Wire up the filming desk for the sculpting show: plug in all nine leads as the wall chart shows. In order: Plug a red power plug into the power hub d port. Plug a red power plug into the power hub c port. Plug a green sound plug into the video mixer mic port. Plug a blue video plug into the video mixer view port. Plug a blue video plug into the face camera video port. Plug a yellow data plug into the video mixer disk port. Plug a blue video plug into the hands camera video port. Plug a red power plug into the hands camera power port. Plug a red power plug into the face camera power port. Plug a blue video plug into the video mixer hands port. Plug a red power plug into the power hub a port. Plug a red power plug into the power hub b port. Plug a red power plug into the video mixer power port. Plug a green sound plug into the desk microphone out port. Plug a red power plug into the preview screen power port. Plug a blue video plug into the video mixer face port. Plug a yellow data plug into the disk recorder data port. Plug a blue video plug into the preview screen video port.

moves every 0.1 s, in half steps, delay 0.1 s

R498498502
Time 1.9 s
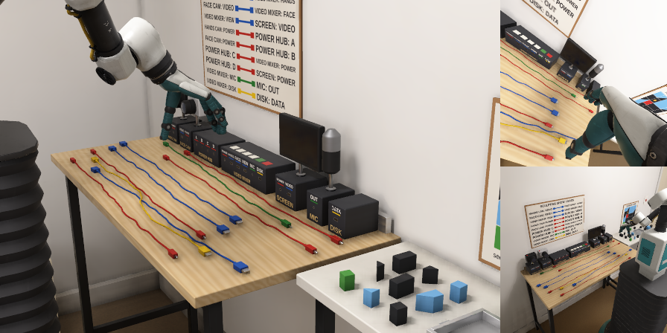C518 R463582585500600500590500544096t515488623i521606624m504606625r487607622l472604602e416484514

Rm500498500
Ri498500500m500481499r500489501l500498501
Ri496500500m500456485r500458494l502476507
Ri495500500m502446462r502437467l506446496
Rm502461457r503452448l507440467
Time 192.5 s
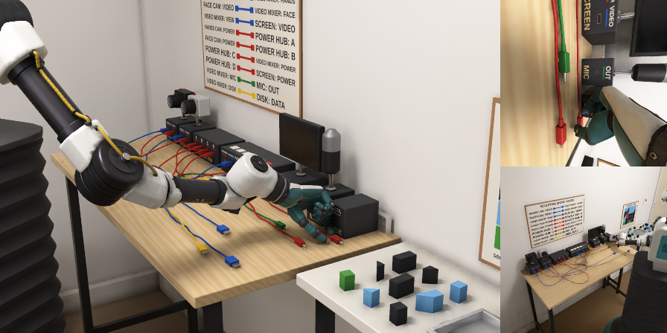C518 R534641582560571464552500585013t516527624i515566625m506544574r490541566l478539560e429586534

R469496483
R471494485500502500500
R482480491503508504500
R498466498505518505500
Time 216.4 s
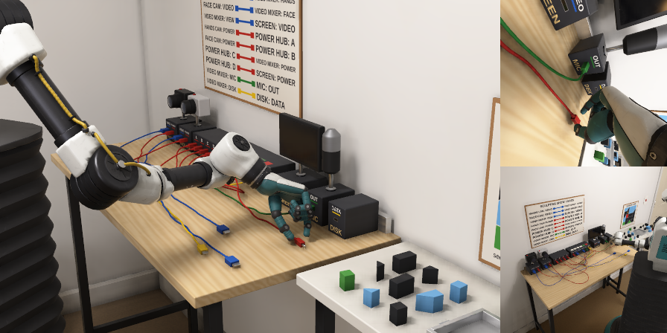C518 R518640579524583449591500542012t516528624i515566626m506544574r490540566l479539559e426590539

R498502502
hold
hold
hold
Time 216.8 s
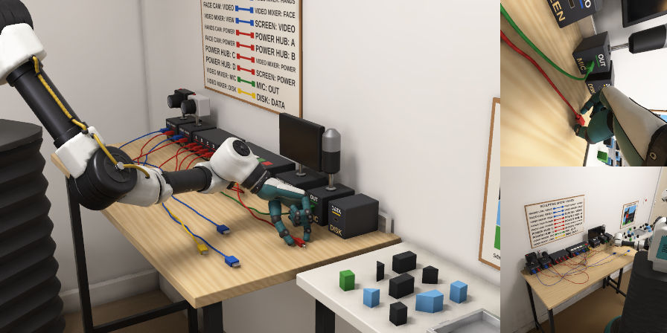C518 R518641579524583449591500542012t515528624i515566626m506544574r490540566l479539559e425591540

Rt500505500i500494500
hold
Rt500505500i500494500
Rt500505500i501494500
Rt500504500
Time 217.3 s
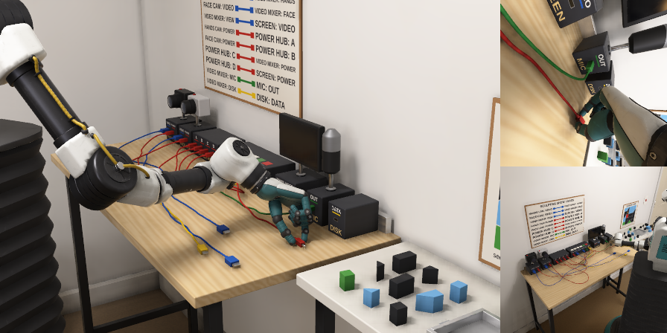C518 R518641579524583449591499542003t515534625i515560626m506544574r490540566l479539559e425590540

Rt500503499i501495498
Rt501507498i502491497m500500498r500500498l500501499
Rt501506498i501494498m500500497r500500497l501500497
R498484502500498500500i501494498m500500497l501500497
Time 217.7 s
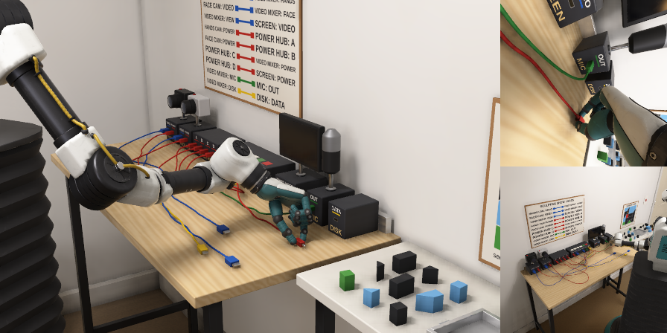C518 R518641579524583449591499542001t515535624i516558625m506544573r490540565l479539559e425590540

R497458505500496500500t501508498i501492498m500500497r500500497
R494436511500484500500t501506498i501493498m500500497r500500497l500500498
R487426520500464500500m500500497l500500498
R480432528500450500500m500500497r500501498l500501498
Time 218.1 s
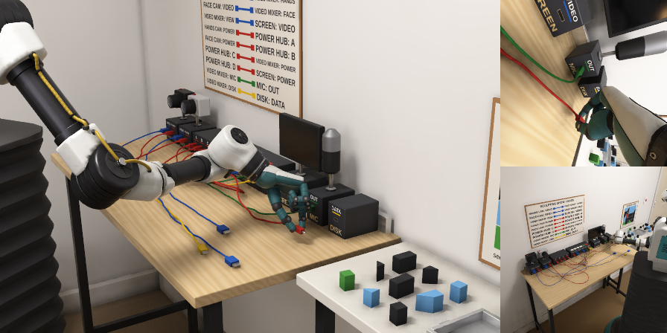C518 R518632581528583451587499550001t515535624i516557626m506544569r491540561l479539555e427588535

R478444534498444502500t501507498m500500497
R476458539498442502500t501509497i501492497m500500497r499501498l500501498
R479468540500442502500t501510497i501491497m500500497r499501498
R479474542502442502500t501512496i501489496m500501498r500501498l500501498
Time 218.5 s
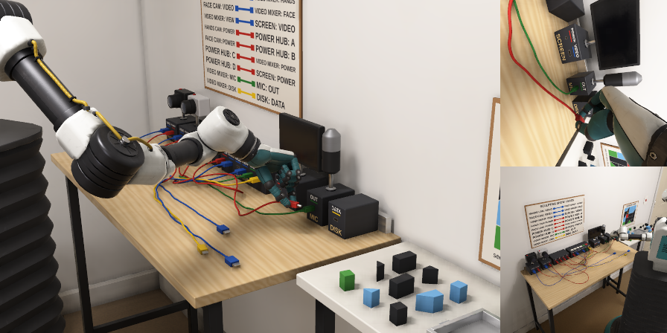C518 R514621588545582466560501580001t515535624i516557625m506544565r490541559l479540553e433576520

R479480542502442502500t501513496i502488496r500501498
R477484545500442502500t501514496i502486495m500501499
R478486546500442502500m500500499r499501499l500501499
R480488546500444502500
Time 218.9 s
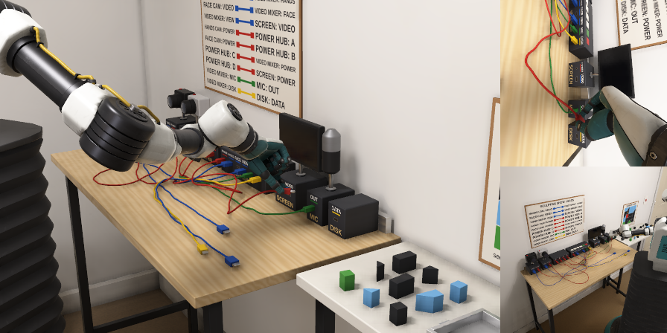C518 R509618599555583490516501599001t515535624i516557625m507545563r490542557l478542551e440560513

R482492546502446502500t502514495r500501499
R483496545502450502500
R483500545500452500500
R482504548500454500500
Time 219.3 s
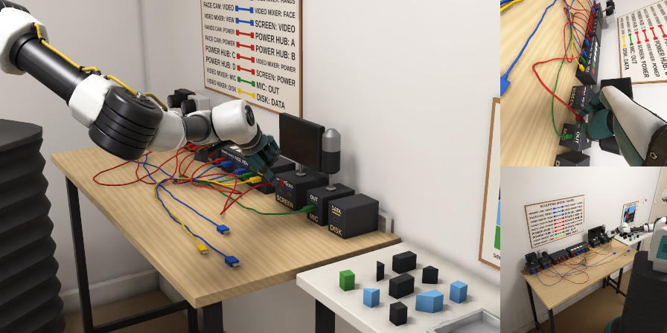C518 R506618609554583511479501598001t515536624i516557626m507545563r490543556l478542551e443560516

R480512560500456502500
R479522579500458502500
R482536586500470500500
R492548581500486500500
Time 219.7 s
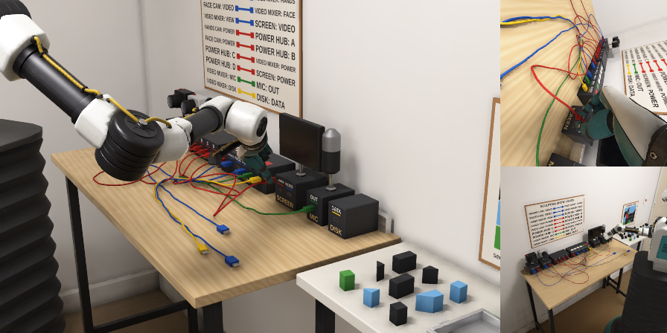C518 R502622623549583525454500589001t515536624i516557626m507545563r490543556l478542551e441571527

R502552557
R510544533
R508528513
hold
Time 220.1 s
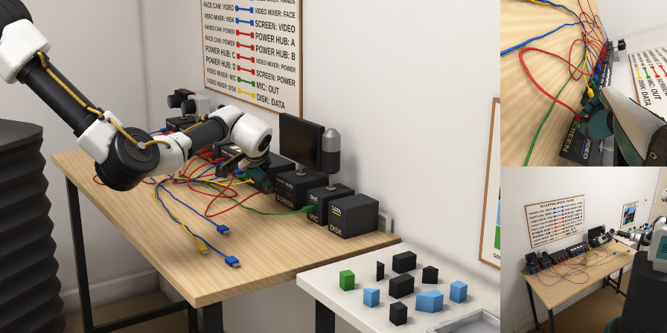C518 R503632634548584527451500587001t515536624i516557626m507545563r490543556l478542551e436584546

Rt502510497i502489496
Rt501506498i501493498
Rt501505498i501494498m500500501r500500501l500499501
hold
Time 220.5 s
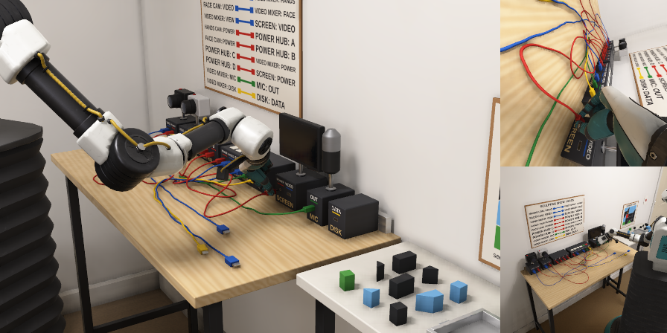C518 R503633634548583527451500587002t515535624i516557626m507545563r490543556l478542551e435584548

Rm500499502r500500501l501499501
Rr500500501
hold
R498496502
R501496504498502502500
R503496506498504502500
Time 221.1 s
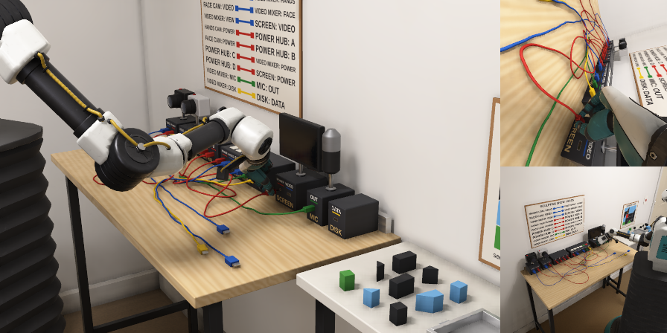C518 R504633634548583527451500587001t515534624i516557625m507544565r490543557l479541552e435584548

hold
R500496502
R502496502
R503496504
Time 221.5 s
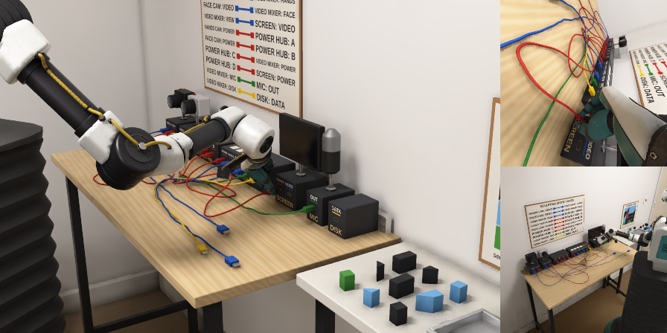C518 R504633634548584525453500588001t515534624i516557625m507544565r490543558l479541552e435585550

R503496504
R503496504
Rt501507498l500500501
Rt501509498i501493498
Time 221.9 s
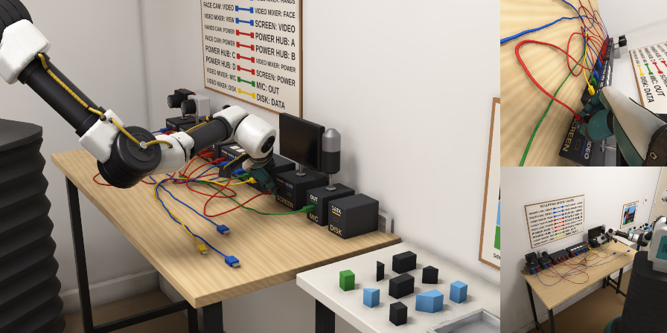C518 R505633635548584525453500588001t516534624i516557625m507544565r490543558l479541552e436584551

Rt501510497i502491497m500501499r500500499l500501499
Rt501511497i502489496
Rt501512496i502488495m500501498
Rt501514496i502487495
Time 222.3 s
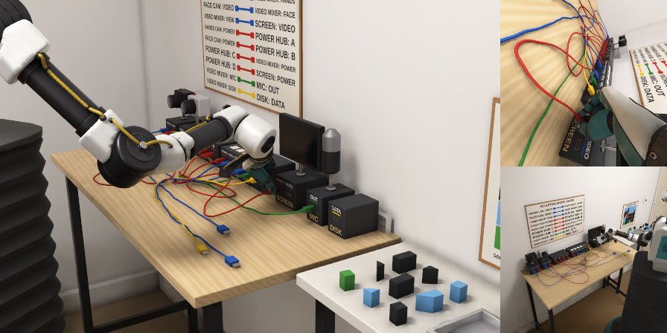C518 R505633635548584525453500588001t516535624i517557625m507545564r490543557l478542551e436584551

Rr499501499
Rt501515495i501486495
R502496500500494500500t502523491i503477490m500499501
R506496501500488500500t503529487i505471486
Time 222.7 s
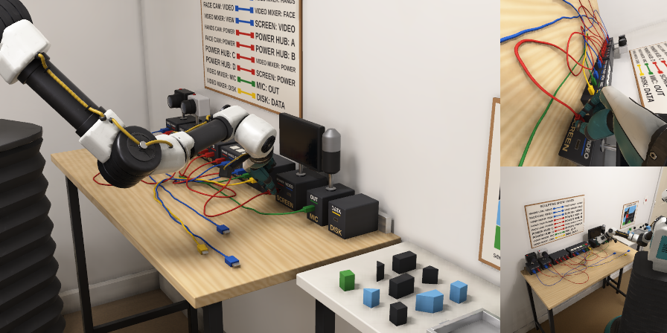C518 R505633635547584526452500587000t516536624i516557625m507545563r489543556l478542551e436584552

R511496502500486500500
R513496504500488500500i506471485m500501499
R514494508
R514496508
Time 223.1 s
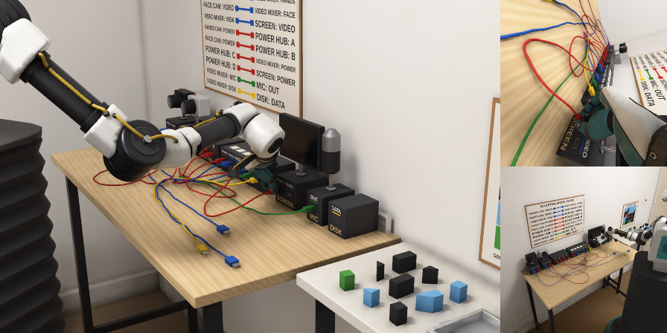C518 R507633635544585529445500583000t517536624i516557625m507545563r489543556l478542551e439582555

R516496509502500498500
R516498509
R514496508
hold
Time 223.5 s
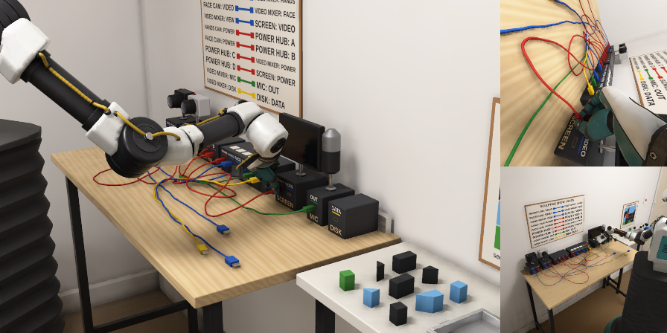C518 R508633636544585530444500583000t519537624i516557625m507545563r489543556l478542551e439581557

hold
R507496503t500519492i504480491
R500496500t500505499i501495499
R498496500500500498500t500498500i500501500
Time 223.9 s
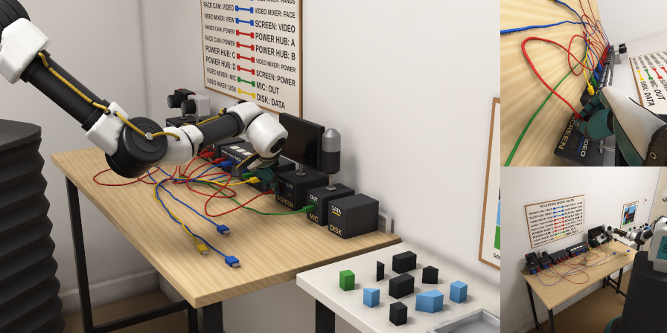C518 R508633636544584530444500583000t519536624i516558626m507545563r489543556l478542551e439582556

R498492498t500496500i500503500
R484472491500502498500t499493500i499506499m500500501r500499501l500500501
R470448479500506498500t498488500i500512499m500498504r500498503l501498503
R458442467500524500500t497491500m500497506r501497504l500499503
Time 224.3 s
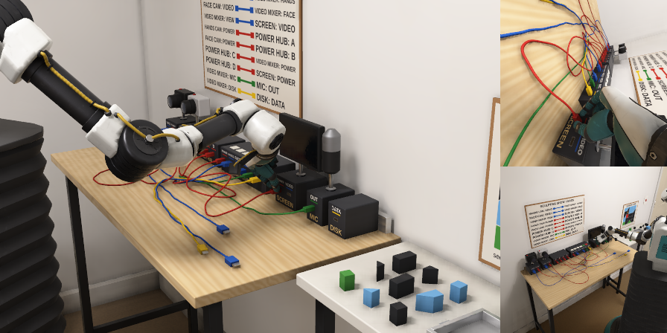C518 R506629635546584529445501584009t518531624i515563625m507545563r490543557l478542552e439582553

R451448462500544500500i500505500m500499504r500499506l501498505
R451460464500552498500m499500506r500500504l500500503
R455468465502556498500m499501506r500500504l500500503
R462476466502558498500l500500502
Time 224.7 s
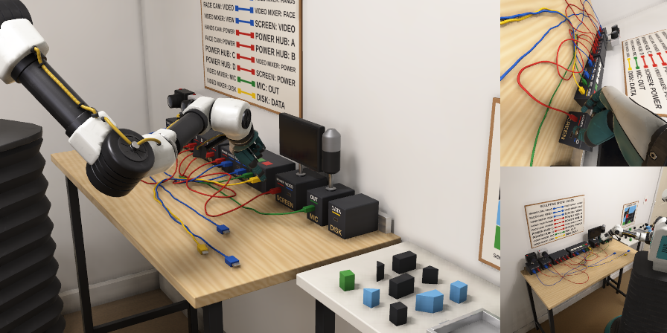C518 R497619626553584514473501596019t516523624i515571625m506543571r490541563l478540557e435581534

R464484468502558498500r500500502
R468490469500558498500
R470494469500560498500r500500501l501500501
R470496469500560498500
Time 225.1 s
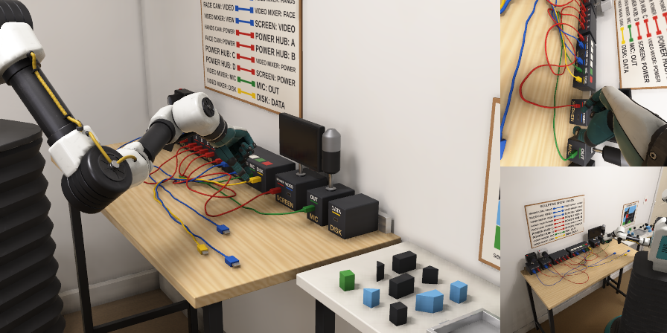C518 R490616618555583492515500599019t516523624i516571625m506544574r490541565l478540559e425588530

R470500469498558498500l500499501
R472504468498558498500
R474508468498558498500
R476516468498560498500
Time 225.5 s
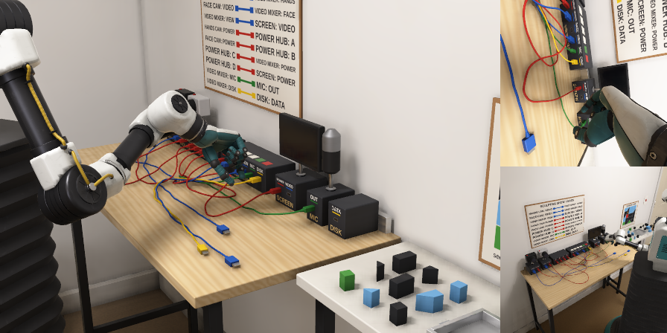C518 R484617610547583470555499584019t516523624i516571625m506544574r490541566l478539560e411598538

R476522470498558498500
R477530473498554498500l501500500
R480538477498548500500
R485548482498532500500
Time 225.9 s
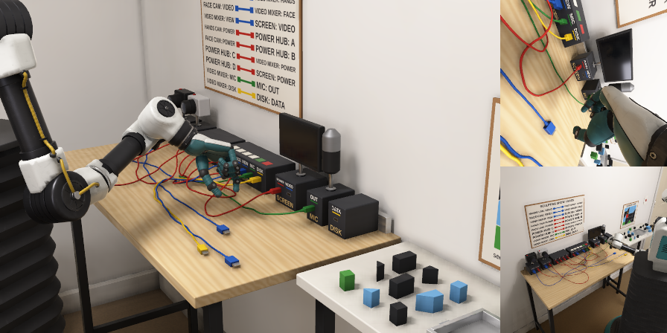C518 R479622603532583454583498555019t516523624i516571625m506544574r490541566l479539560e401603548

R490550488
R493534493
hold
hold
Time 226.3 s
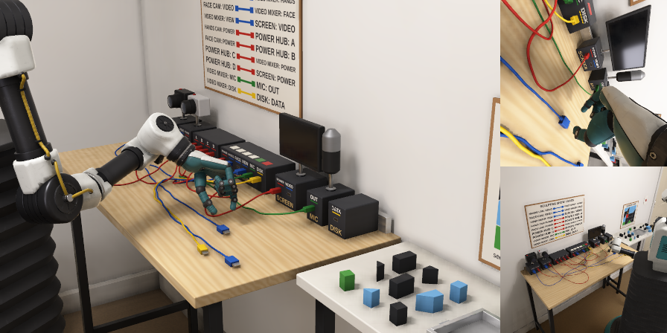C518 R477631601528582450588499547019t516523624i516571625m506544574r490541566l479539560e396604550

R498498502
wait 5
R500498502
hold
hold
hold
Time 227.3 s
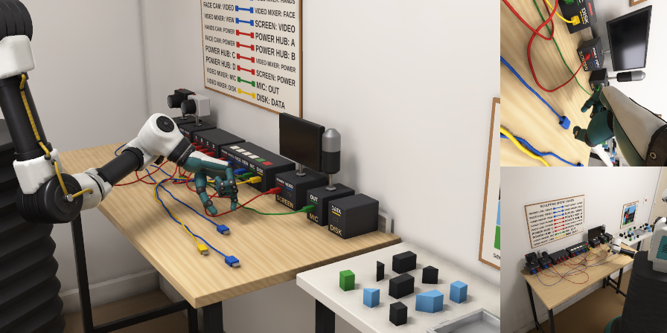C518 R478631601528582450588499547019t516523624i516571625m506544574r490541566l479539560e396604550

R495516493
R492536487500498502500
R492542487
R495534495500498500500
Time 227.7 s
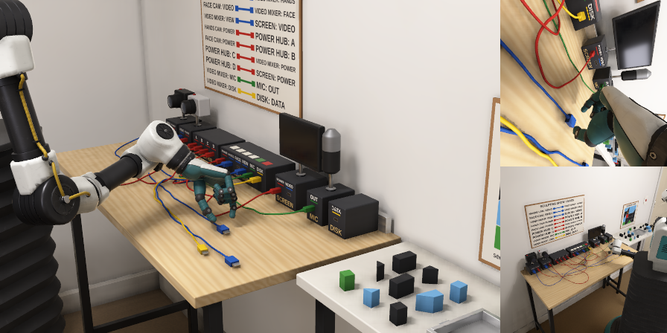C518 R477637599527583451588500548019t516523624i516571625m506544574r490541566l479539560e395604547

R496522499
R498510500
R498504500
hold
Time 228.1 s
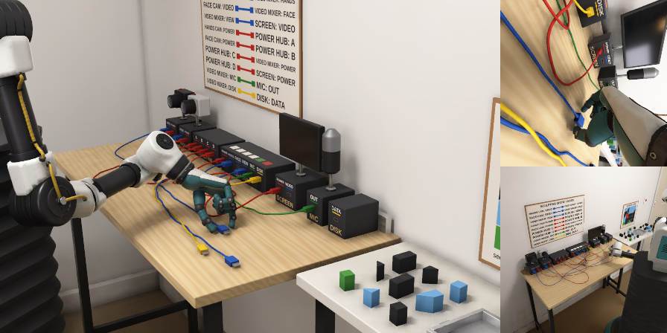C518 R476641598528582451587499549019t516523624i516571625m506544574r490541566l479539560e394604547

hold
Rt499500500
Rt499504500i499495500
Rt500500501i500498500
Rt501505499i501495499m500500499r500500499l500500499
Rt501510498i501490498m500500497r500500497l500500497
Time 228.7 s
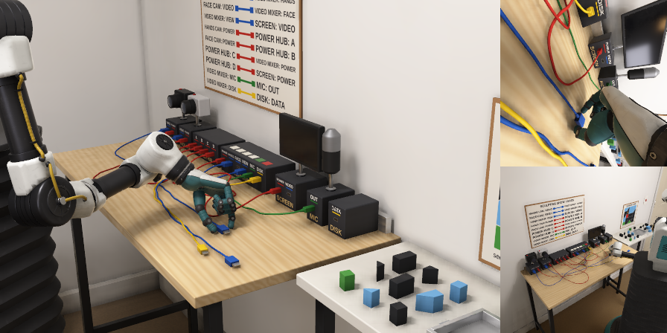C518 R476641598528583451587500549016t515525624i515568625m506544574r490541566l479539560e394604547

R498492502t501506499i500495499l501500497
R499470506500496500500t500503500i500497500m500500497r500500497l501500497
R498446513500490500500t500502500m500500497r500500497l501501497
R495430527500474500500t500504499i500496499m500500497
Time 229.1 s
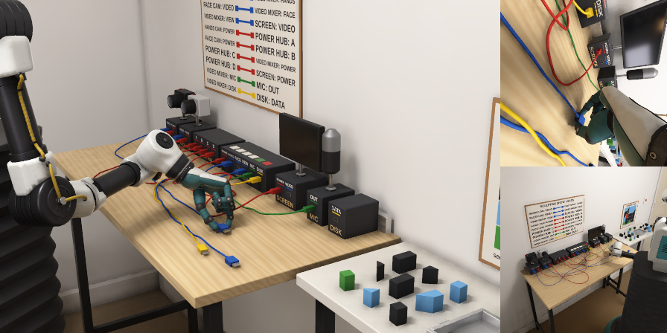C518 R476637599529583451586499550008t515530623i516563625m506544570r490540562l479539556e395604547

R491428542498458502500t500505499i500495499m500500497r500500497l500500498
R491438554498446502500t500506499i500494499m500500497l500500498
R490450563500442500500m500500497r500501497
R489466565502442500500t501508498i501493498m500500497l500501498
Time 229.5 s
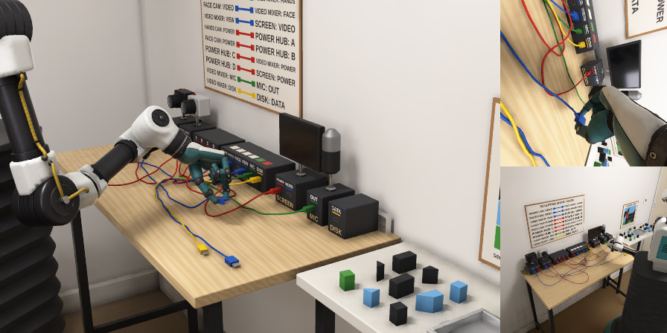C518 R476625607540583460570501572007t515531623i515562625m506544566r490540559l479540553e396604547

R489472567502442502500t501509497i502491497m500501498
R492478570500442502500t501510497i502490497r499501499l500501499
R492482572500442502500t501511497i502489497m500501499l500501499
R493486576500442502500t501512497i501488496r500501499
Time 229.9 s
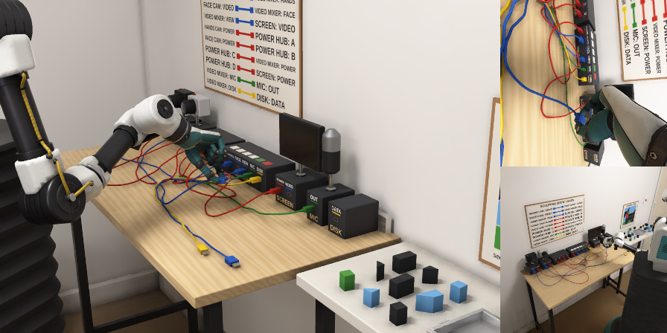C518 R474619624554583483529501596007t515532623i516562625m506545563r490542557l479541552e401603549

R493490578502442502500r500501499
R494496584502442502500r500501499
R495500588500442502500
R497504598500442502500
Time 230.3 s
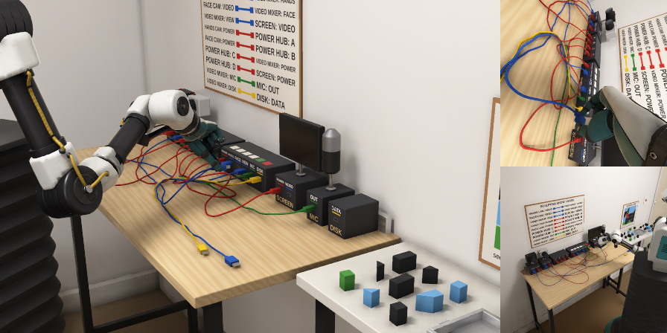C518 R473617640556583504492501600007t515532624i515562625m506545563r490543556l478541551e407601554

R498512606500446502500
R499522614500460502500
R504530615502474502500
R507540600502488502500
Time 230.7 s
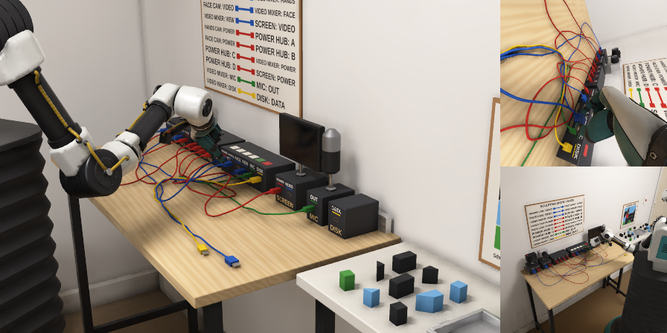C518 R473621666549583525454501589007t515532624i515562625m506545563r490543556l478541551e413596578

R512546579
R513546551500500500500
R513538528
R508524511
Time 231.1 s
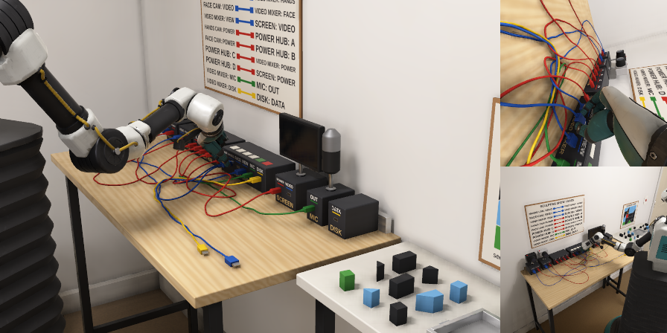C518 R476630680548584527451500587007t515532624i515562625m506545563r490543556l478541551e413591589

hold
hold
hold
hold
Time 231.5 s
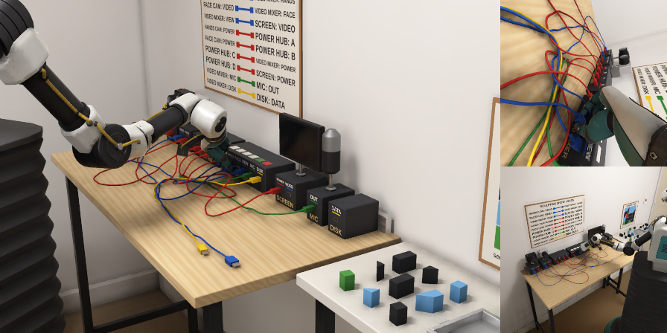C518 R477633682548584527451500587007t515532624i515562625m506545563r490543556l478541551e414590591

hold
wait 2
R496496499
hold
hold
